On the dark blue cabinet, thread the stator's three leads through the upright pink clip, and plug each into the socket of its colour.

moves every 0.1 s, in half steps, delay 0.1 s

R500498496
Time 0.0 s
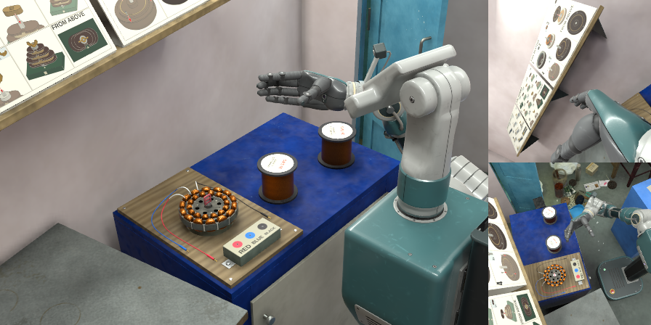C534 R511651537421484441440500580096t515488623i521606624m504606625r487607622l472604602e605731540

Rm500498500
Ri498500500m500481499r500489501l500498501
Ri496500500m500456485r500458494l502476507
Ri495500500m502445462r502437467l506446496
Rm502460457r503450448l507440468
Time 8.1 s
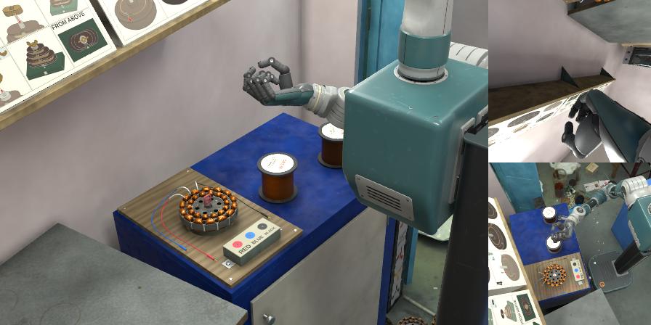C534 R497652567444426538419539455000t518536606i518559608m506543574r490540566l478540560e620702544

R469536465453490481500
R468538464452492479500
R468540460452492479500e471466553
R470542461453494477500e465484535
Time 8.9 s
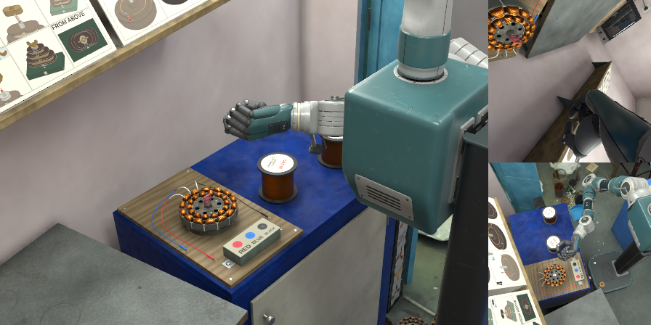C534 R484673553425486565434521428000t518536606i518559608m506543574r490540566l478540560e610688569

R473550456455498473500
R473552456458498473500
R474552457459500471500
R474552457459500471500
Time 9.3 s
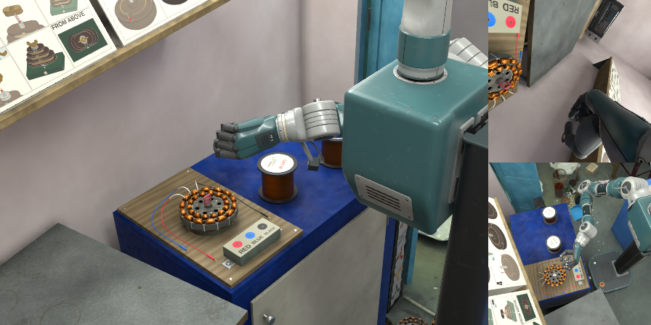C534 R478685545426522563437510423000t518536606i518559608m506543574r490540566l478540560e599690570

R474556457459500471500
R478556459460502469500
R480556460461502468500
R479558462461502468500
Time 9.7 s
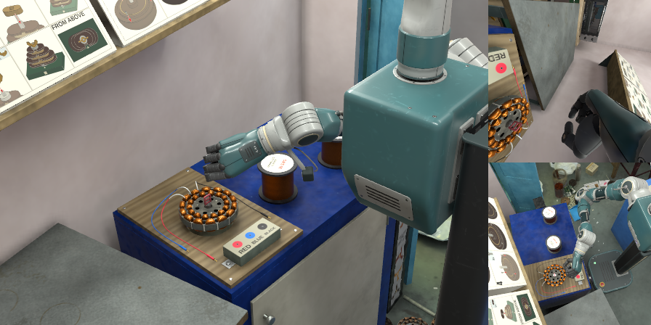C534 R474699536435555553437501422000t518536606i518559608m506543574r490540566l478540560e588693568

R479558464463502469500
R480556467465502470500
R481556470467502469500
R481554473470502468500
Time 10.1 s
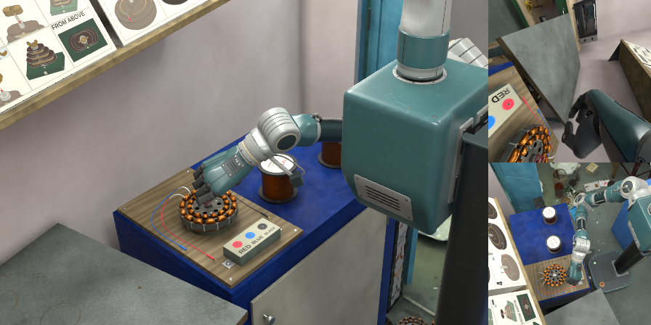C534 R471713528453581536435495424000t518536606i518559608m506543574r490540566l478540560e578694565

R484552476472500472500
R487542483478500478500
R491528488484500484500
R495514492492500490500
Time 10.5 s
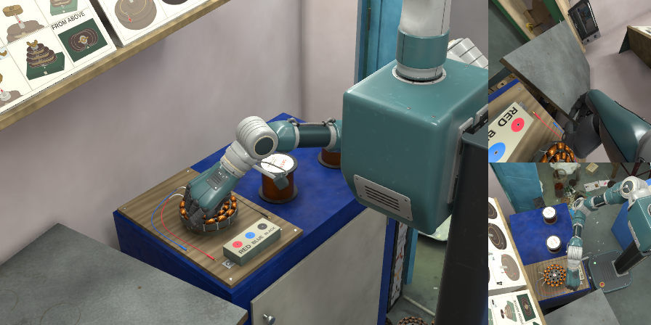C534 R468723524470593520433495426000t518536606i518559608m506543574r490540566l478540560e571695563

hold
hold
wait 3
R501500494
hold
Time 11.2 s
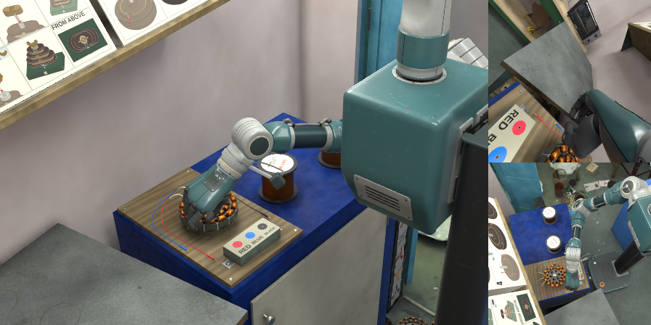C534 R468725523473594518433495426000t518536606i518559608m506543574r490540566l478540560e569695563

hold
hold
R499530495498500496500
R498558492494502494500
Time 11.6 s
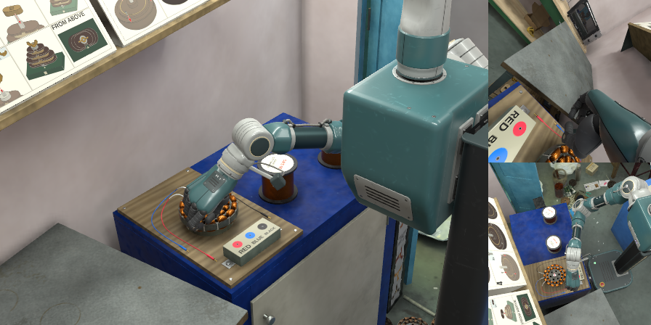C534 R468725523473595518433495426000t518536606i518559608m506543574r490540566l478540560e569695562

R501570491494502494500
R500564493496500495500
R499554495
R500542496498500499500
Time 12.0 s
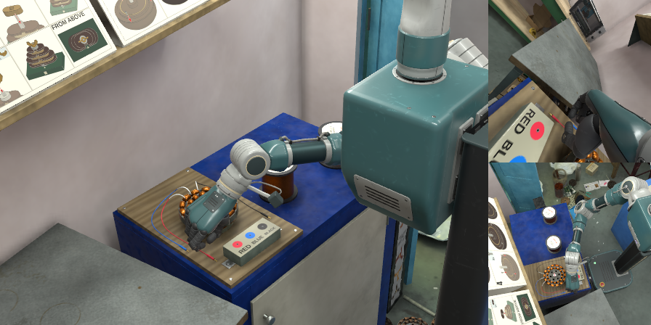C534 R468739522477596514432495427000t518536606i518559608m506543574r490540566l478540560e570698559

R502530497
R502518497
R499508497
hold
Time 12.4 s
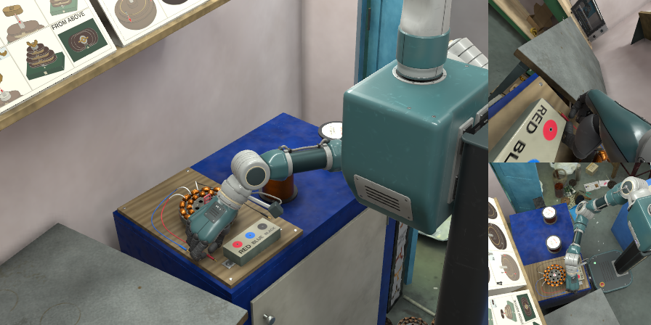C534 R469745521477596514432495427000t518536606i518559608m506543574r490540566l478540560e571699557

hold
Rt500502500i501497500
Rt500504500i501495500
hold
Ri500495500
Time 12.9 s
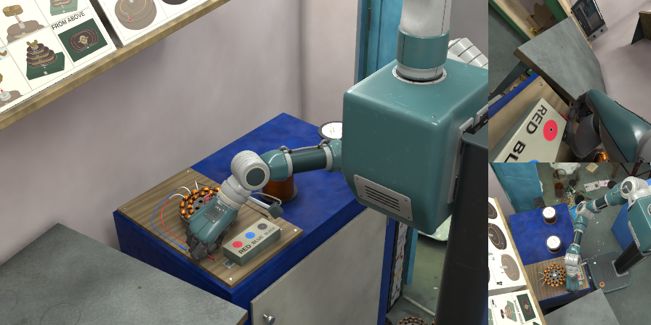C534 R468745521477596514432495427000t518538606i519555608m506543574r490540566l478540560e571699557

Rt500503501
Rt500500501i500499500
Rt500500499i500498499m500500499r500500499l501500499
Rt501502497i501497497m500500497r500500497l501500498
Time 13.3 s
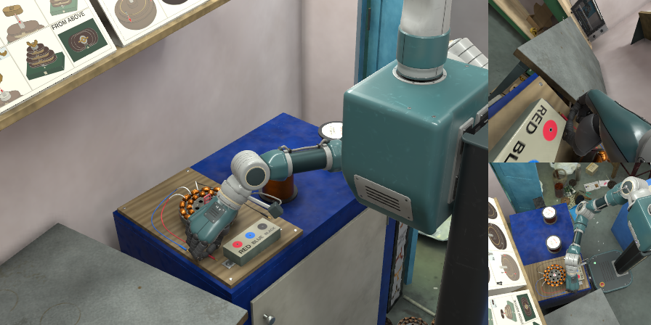C534 R468745521477596514432494427000t518540607i519553608m506543574r490540566l478540560e571699557

Rl501500497
Rt501505498i501496498m500500497r500500497
R499494497t500505498m500500497r500500497l500500498
R498480499m500500497r500500497l500500498
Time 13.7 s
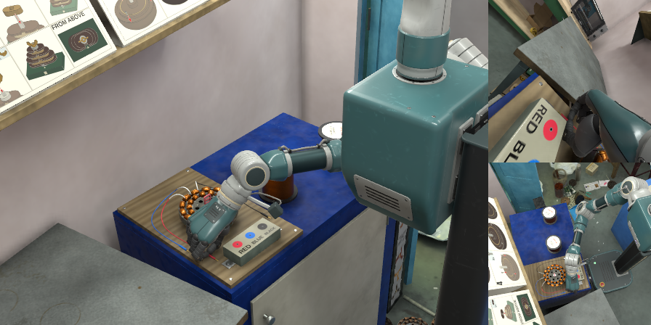C534 R468745521477596514432495427000t518539606i519553607m506543571r490540563l479540557e571699557

R496464502499504502500m500500497r500500497l500500498
R494450506498508503500
R490444513497512505500m500500497r500501497l500501498
R484446527496518507500
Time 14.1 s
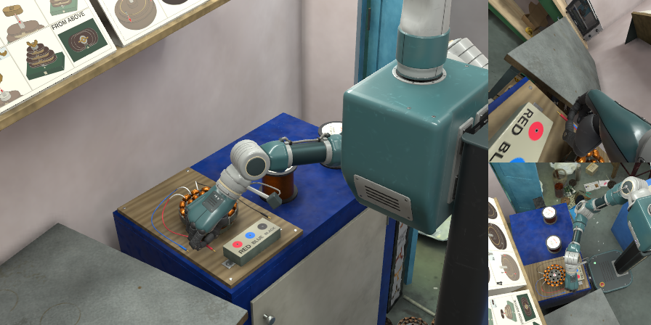C534 R467737523476596514429493430000t518539606i519552608m506543567r490540560l479540554e571698559

R480456542493522508500m500500497l500501498
R478468557492528509500m500501498r499501498l500501498
R475476569492532509500
R475482573491532511500
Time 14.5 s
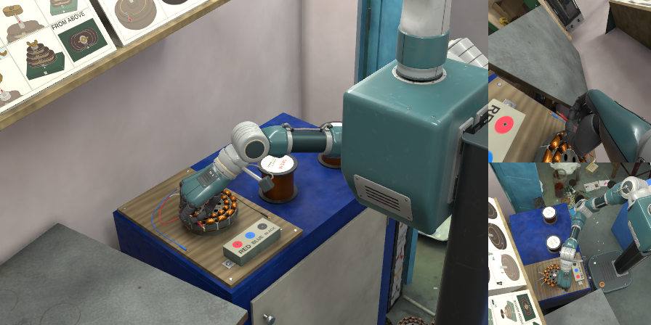C534 R462728533473595514418485444000t518539606i519552608m506544564r490541557l478541552e571697560

R474484575491532511500m500501499r500502499
R475484573493532512500
R478482568493528512500
R484486558493518512500
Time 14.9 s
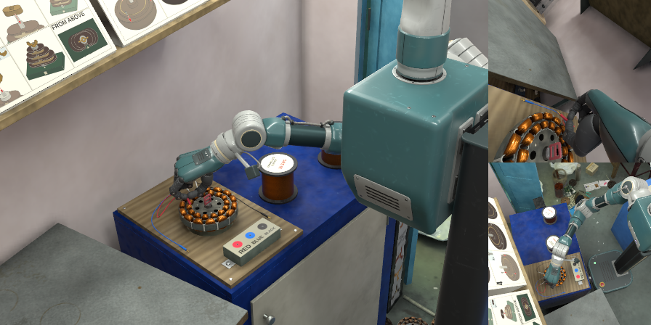C534 R457725550469594514409475466000t518539606i519552608m506545563r490543556l478542551e572698560

R492492544493502512500
R504498525494484510500t501503498i500497499e514482527
R511502513495472509500i500498499m500499502r500499502l501500501e515474534
R514504508495466509500m500499503r500499503l501499502e511472532
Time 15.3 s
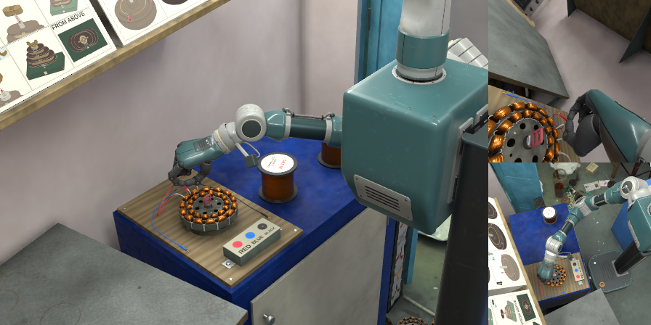C534 R455724558461592508413466465000t518539606i519552608m506545563r490543556l478542551e574696563

R514504508495464509500e505478524
R513508505495468509500t500504498i500497499
R511512502496474507500
R510520494495484504500t500503498i501496498r500500499
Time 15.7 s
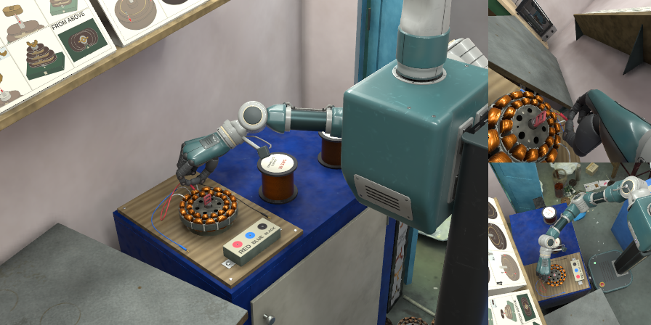C534 R458725560455589494426459447000t518540606i519552608m506544566r490542559l479541553e576692568

R507522492499492502500t500504498m500500499l500500499
R504514493500496500500
hold
Rl500501500
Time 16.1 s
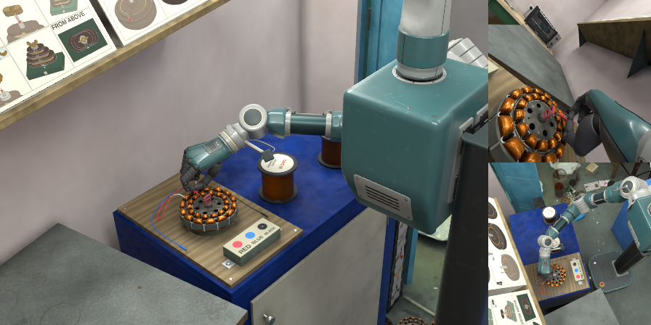C534 R459728559455588490430457443000t518539606i519552608m506544565r490542558l478541552e576693566

hold
R503498495500498500500
R507498492499494497500
R512500491499490497500
R512500488
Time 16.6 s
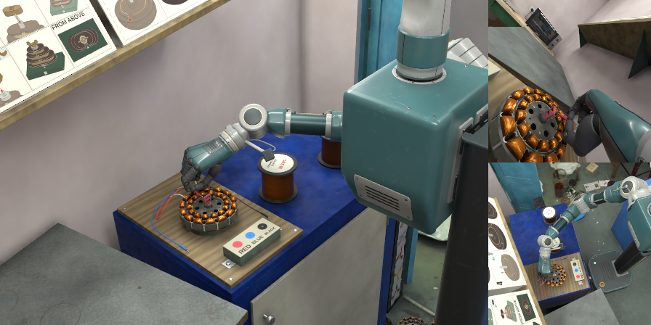C534 R460728558456589488430458442000t518539606i519552608m506544565r490542558l478541553e576693566

R510500487
R510500487501500498500
R509500489
R509498489
